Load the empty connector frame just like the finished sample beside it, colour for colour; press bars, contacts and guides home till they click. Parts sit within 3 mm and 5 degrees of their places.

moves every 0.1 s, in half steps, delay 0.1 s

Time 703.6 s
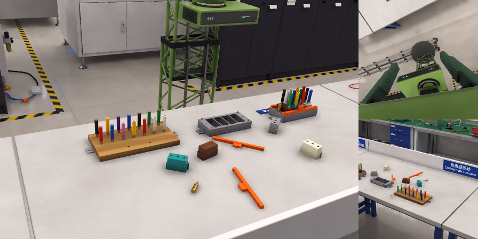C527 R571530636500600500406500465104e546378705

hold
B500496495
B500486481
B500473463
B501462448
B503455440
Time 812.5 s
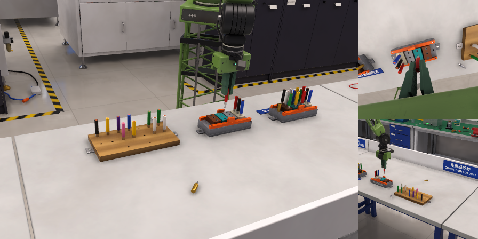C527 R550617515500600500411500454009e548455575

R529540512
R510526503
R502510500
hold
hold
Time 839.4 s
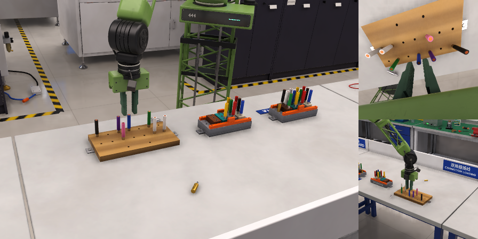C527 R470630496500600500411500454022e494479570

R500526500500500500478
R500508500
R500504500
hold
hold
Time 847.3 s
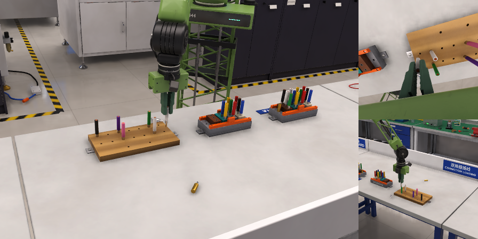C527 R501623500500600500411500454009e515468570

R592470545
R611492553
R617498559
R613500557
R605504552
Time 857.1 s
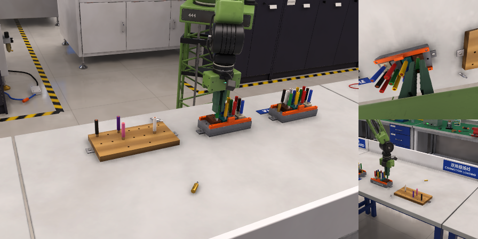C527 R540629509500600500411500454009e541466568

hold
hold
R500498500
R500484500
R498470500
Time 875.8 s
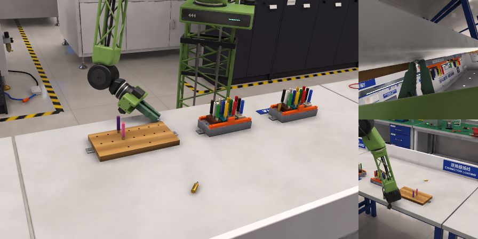C527 R495643521582550472532500595011e462503574

R500474500
R500448500
R500432500
R500442500
R500464500
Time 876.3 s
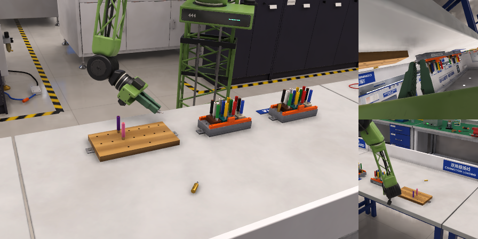C527 R495631521582550472532501595011e464492577

R500486500
hold
R500500500
hold
hold
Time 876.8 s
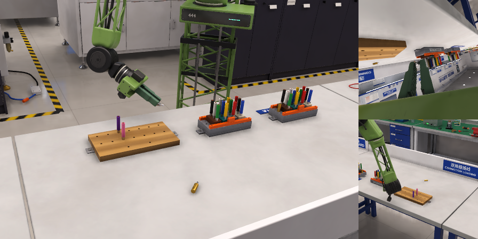C527 R495628521582550472532500595011e464490578

hold
B502497505
B506492518
B512485536
B516479551
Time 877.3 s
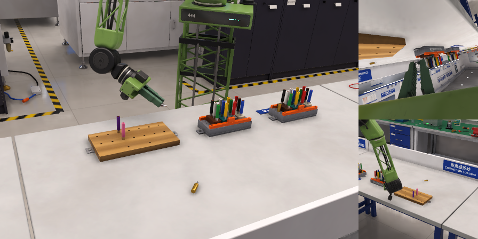C527 R500628518583550475528501596011e466490575

B518475558
B516475556
B512478547
B508486532
B504494513
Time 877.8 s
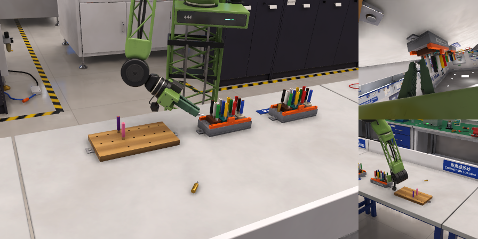C527 R529628507586550492509500600011e486490556

hold
hold
hold
hold
hold
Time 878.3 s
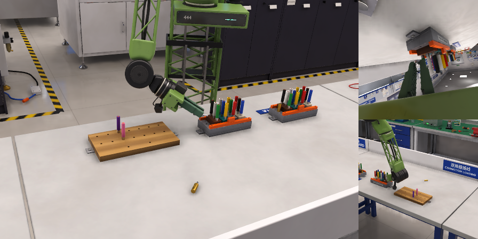C527 R531628507586550493508500600011e488490554

hold
R500486500
R504468502498502504500
R513442509493504515500
R523428514486506527500
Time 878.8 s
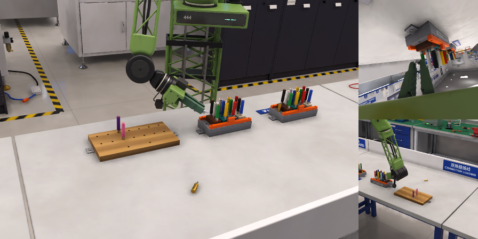C527 R532622507584554490509503600011e490481557

R536446519479508544500
R546474524477506558500
R550494528479500566500
R549498530484494570500
R547500530490488571500
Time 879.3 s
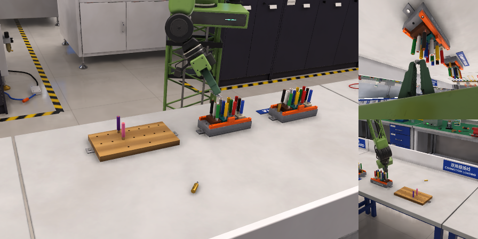C527 R543614513552582476505526597011e511456567

R546500528496484571500
R544500527498482568500
R544502525499480566500
R544502525501480564500
R546502524503480566500
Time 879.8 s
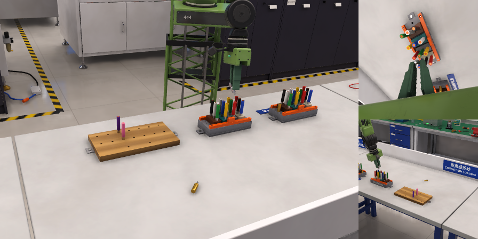C527 R555614522493597475470521593011e553444576

R544506523505482564500
R538512519506486554500
R527528514505490538500
R514554505504496520500
R506570500501498510500
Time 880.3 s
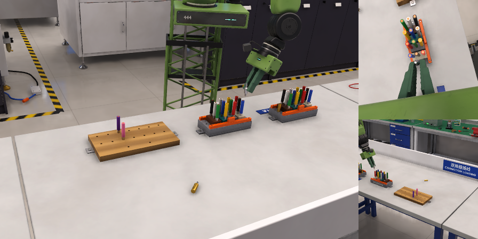C527 R564618527457587476454502589011e577451576

R502574498
R502562500
R502542500500500498500
R500520500
R500508500
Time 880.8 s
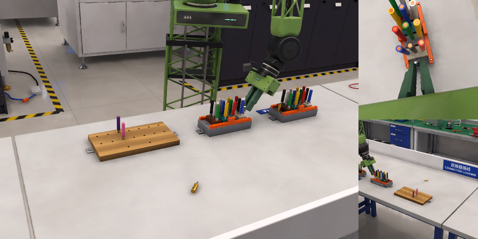C527 R564634526456586477454500589011e582467568

hold
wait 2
R500502500
R500504500
R500506500
R500508500
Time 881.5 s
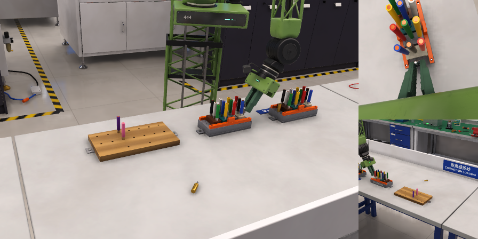C527 R564635526456587477454500589011e583468568

R500510500
R500508500
R500504500
hold
hold
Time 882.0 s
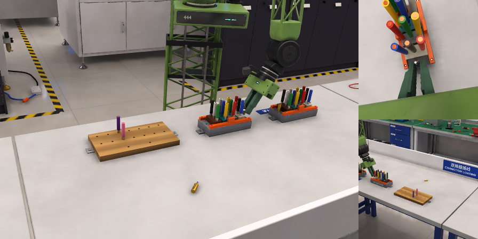C527 R564636526456586477454500589011e583469567

R500510500
R500516500
R500520500
R500520500
R500520500
hold
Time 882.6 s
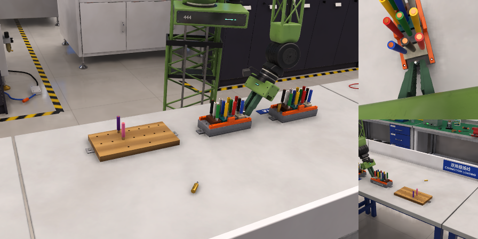C527 R564638527455586476454501589010e584471566

hold
R500506500
R500502500502500498510
R500500500
hold
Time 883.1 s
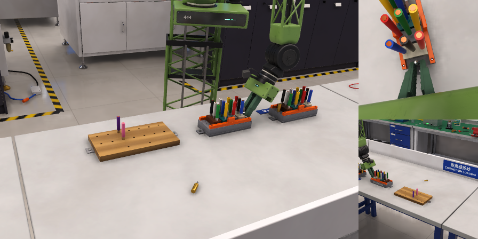C527 R564639526455586477454500589018e583472566

hold
R500498500
R500484500
R500464500
R500430500
